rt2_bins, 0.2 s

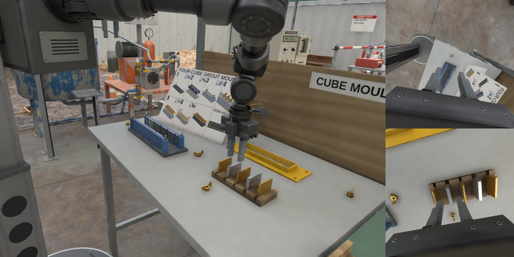R 368 -517 913, 0 0 -100, -24 -97 0, 32. L 446 180 1233, 0 0 -100, 100 -8 0, 40. Base. Camera -309 -849 1277, 75 56 -36, 61 -79 4

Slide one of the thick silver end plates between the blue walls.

0 129 129 113 128 128 128 181 128 128 128 128 128 128 162 128 128 128
